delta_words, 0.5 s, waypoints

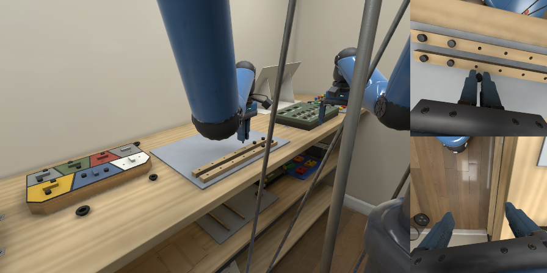R 472 276 731, 0 100 0, -78 0 62, 94. L 120 293 699, 0 100 1, -78 0 -63, 12. Base. Camera 364, -2 38 93, 100 6 0

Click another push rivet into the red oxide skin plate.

R right 0 L left 176 up 19 near 29 tipaway 0 close 12 B500500500
